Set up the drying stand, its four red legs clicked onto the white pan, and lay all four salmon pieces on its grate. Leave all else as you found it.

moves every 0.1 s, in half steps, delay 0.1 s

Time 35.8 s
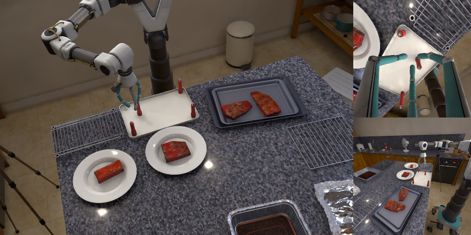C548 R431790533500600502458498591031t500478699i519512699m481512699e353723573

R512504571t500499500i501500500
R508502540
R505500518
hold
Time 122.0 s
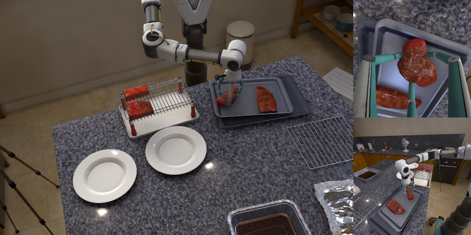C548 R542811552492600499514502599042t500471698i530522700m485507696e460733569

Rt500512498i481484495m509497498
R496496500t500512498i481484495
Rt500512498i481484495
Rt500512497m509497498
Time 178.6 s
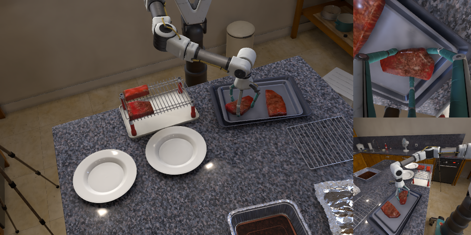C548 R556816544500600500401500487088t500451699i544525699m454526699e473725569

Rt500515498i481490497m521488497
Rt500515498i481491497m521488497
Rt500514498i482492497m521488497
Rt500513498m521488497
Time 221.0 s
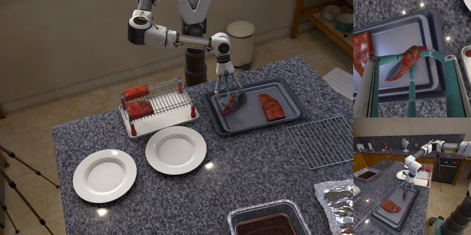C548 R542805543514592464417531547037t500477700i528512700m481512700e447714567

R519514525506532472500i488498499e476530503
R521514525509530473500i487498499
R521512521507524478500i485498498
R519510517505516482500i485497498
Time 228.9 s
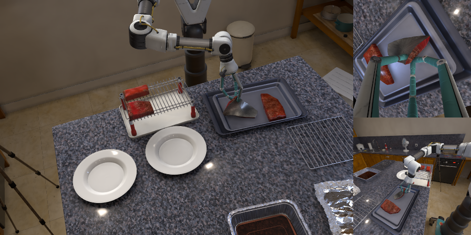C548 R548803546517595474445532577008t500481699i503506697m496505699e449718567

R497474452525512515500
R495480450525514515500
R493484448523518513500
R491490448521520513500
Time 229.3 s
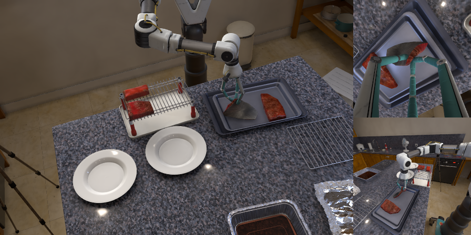C548 R547800538507599488449514585008t500481699i503506697m495505699e457718567

R489496451521522511500
R485504451519524509500
R483508453516526507500
R484512457514526505500
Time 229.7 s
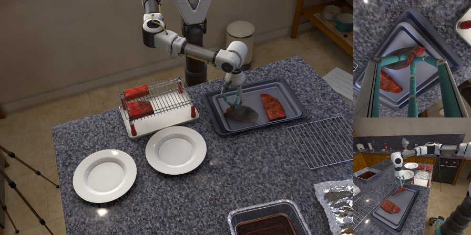C548 R544799530500600501461499592008t500481700i504505697m496505699e464719567

R486512467510524505500i491492496
R491512474506518504500
hold
hold
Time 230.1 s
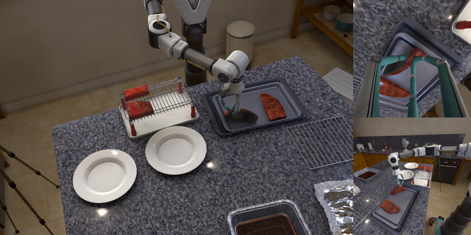C548 R542801525499600508473492596008t500481700i505504698m497505698e468721568

hold
hold
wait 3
R500502502500500500500
hold
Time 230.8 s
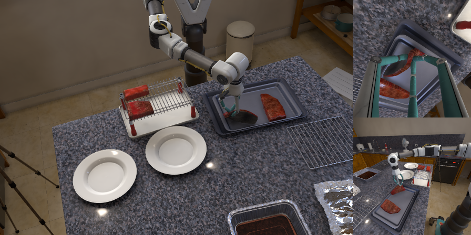C548 R541801524498600509474491596008t500481700i506504698m498505698e469721568

R502502502
hold
hold
hold
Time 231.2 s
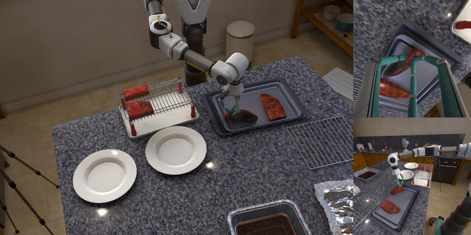C548 R541801524499600509475491596008t500481700i506504698m498505698e469721568

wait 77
R486492503494506500500
R472486502492514500500
R458480504490520501500
R452480507492524500500
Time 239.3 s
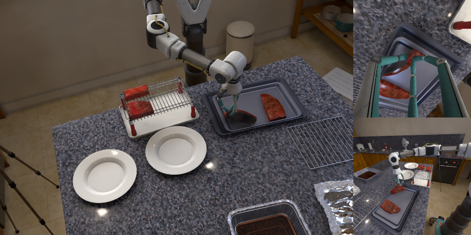C548 R539800524499600507479493598008t500481700i506504698m498505698e466720567

R453482511492528500500
R453484515492532500500
R455488519494538500500
R457492522494540500500
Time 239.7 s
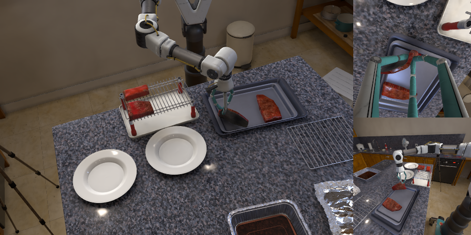C548 R531798525500600502496498600008t500481700i506504698m497505698e454718567

R459496522496542500500
R463500520496542502500m511490495
R467502516498544502500
R471506512498544502500
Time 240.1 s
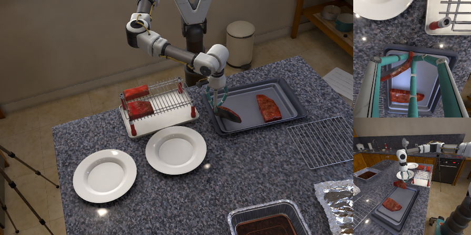C548 R524798528500600500521500598008t500481700i506503698m499505698e445717568

R472508508498544500500
R474510505498542500500t500513496
R476510503500540500500
R480508503500536502500t500513496
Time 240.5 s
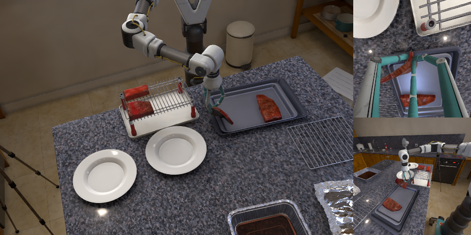C548 R519799529500600500546500589008t500482700i507503698m500506698e440718568

R484506503500530502500e488496503
R488504503498522502500
hold
hold
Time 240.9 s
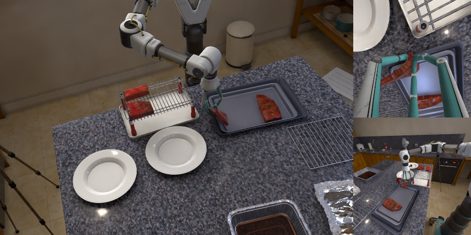C548 R517801529500600500560500580009t500482700i508503699m501506697e438718569

hold
hold
R496498504
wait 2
R498498502
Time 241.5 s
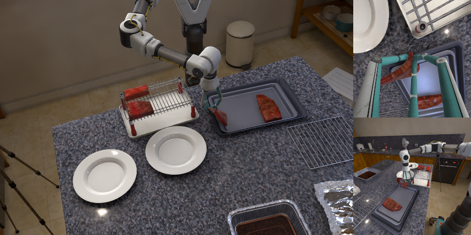C548 R517801529500600500561500580009t500482700i509502699m501506697e437718569

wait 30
R496500496502512498500
R491502490506524494500
R487504483510534491500
R485504479509538489500
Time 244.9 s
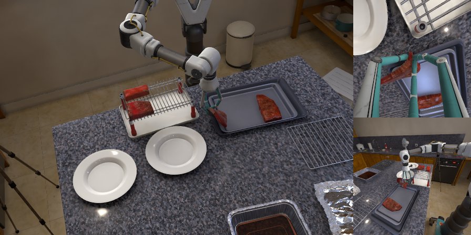C548 R517801528502600502567497574009t500483700i509502699m502506697e436719569

R483506479511542489500i485494494
R483508479511544489500t500512496
R481510481513544489500
R481514483513542489500
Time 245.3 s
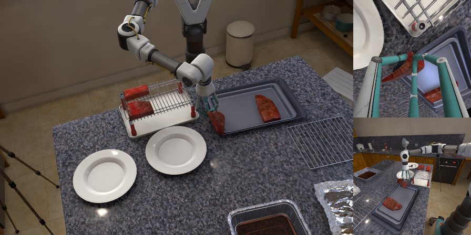C548 R515802524511599508582487555009t500483700i509502698m502507697e434723570

R481516487514538491500
R479514489512534493500
R480512493508526496500
R480510495506520498500m506487496
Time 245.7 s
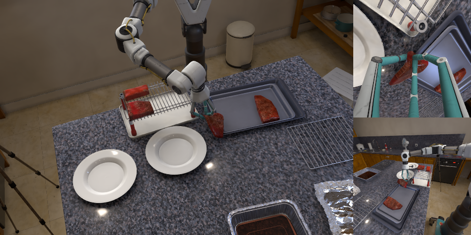C548 R513805522518597513591478536010t500483700i510502698m503507697e432726571

R480508495504516500500
R480506497502514500500
R480506497502510502500
R482506499500510502500
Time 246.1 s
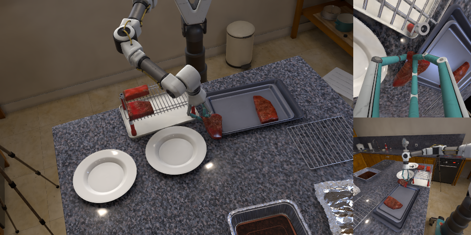C548 R510806521522597514593475526010t500483700i510502698m504507696e429728572

R484506499500508502500
R484504499500508502500
R486502501
hold
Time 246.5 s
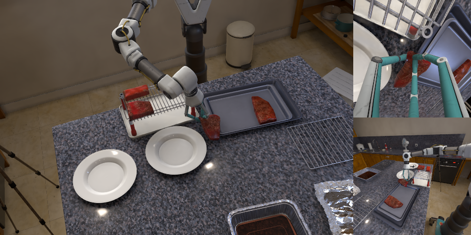C548 R508807521523596514594475521010t500483700i510502698m504507696e427728573

hold
hold
hold
hold
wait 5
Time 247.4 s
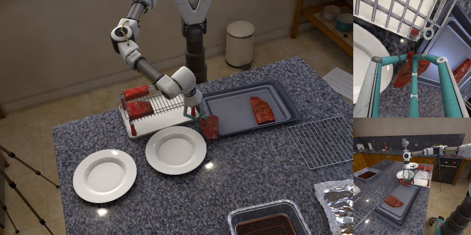C548 R507807521523596514595475520010t500483700i510501698m504507696e426728573

hold
hold
hold
hold
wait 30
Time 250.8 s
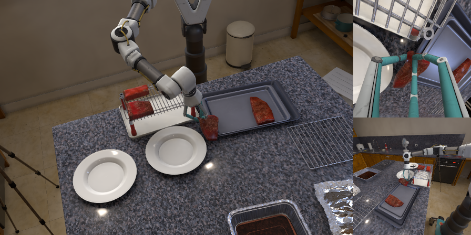C548 R507807521523596514595475520010t500483700i510501698m504506696e427728573

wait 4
R500496502496490506500
R504490504490478509500
R508484504487466511500
R508480508485460511500
R508480508485456511500
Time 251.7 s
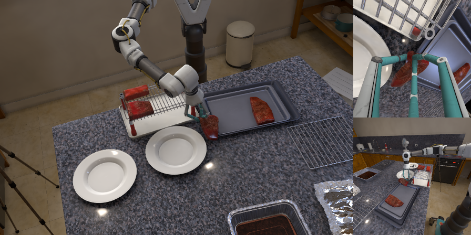C548 R507805521519597512593478531010t500483700i510501698m504506696e428726572

R508480508487454511500
R508482508488454509500
R511482509488454509500
R511484509488452509500
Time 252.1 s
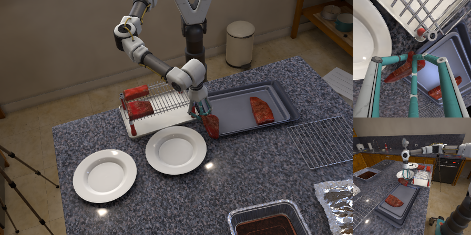C548 R509802521511599509582486556009t500483700i509502698m503506697e431723571

R513486509490452509500
R513486509492452506500
R513486509492452506500
R511484511492452506500
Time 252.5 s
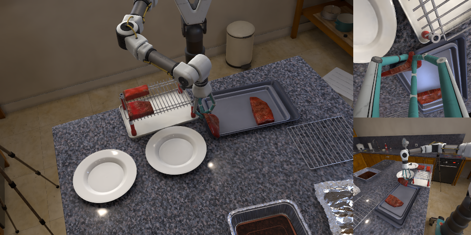C548 R510800522505600506563492577008t500483700i508502698m501506697e434720570

R513484511490452507500
R515486509490452507500
R518488507492452506500
R522488507494452504500
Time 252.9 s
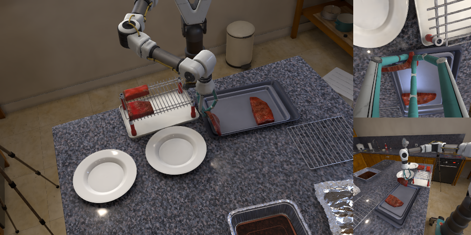C548 R512798523501600502539498592008t500482700i508502698m500505697e436718569

R526490505494452502500
R528492502494452500500
R530494502494452498500
R530494502494452498500
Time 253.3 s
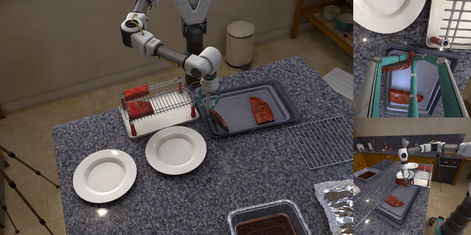C548 R516797523499600499511502599007t500482700i507502698m500505698e440717568

R532494504494454498500
R533496510490454499500
R535498518488454499500
R534500526484456497500
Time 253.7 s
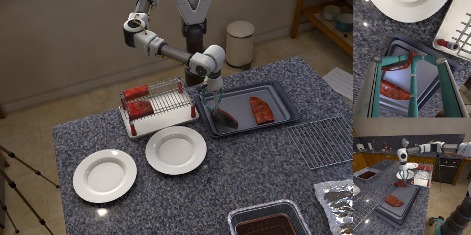C548 R522797523501600495482505598007t500482700i507502698m499506698e442717568

R534502534482458495500
R532506540478462493500
R529510548473466491500i488495496e468498506
R525514553471476490500e466496506
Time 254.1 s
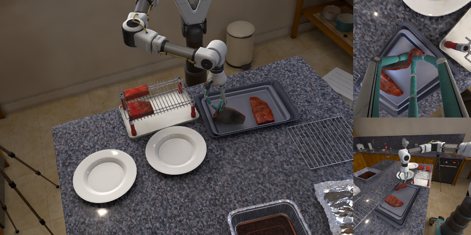C548 R528798527505599485458516589007t500482700i506502697m499505698e441716568

R519518557471484488500
R515522557469494486500
R511526557467504484500
R509530552465514482500
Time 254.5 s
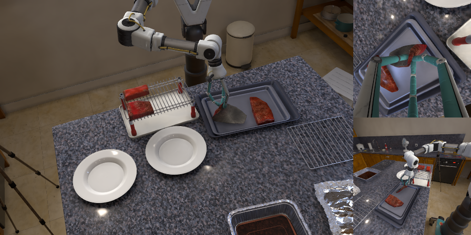C548 R532800535514594468450535579006t500482700i505502697m498505699e435716569

R509532546465520482500
R508530538467526482500
R508530534467528484500
R508528530469528484500
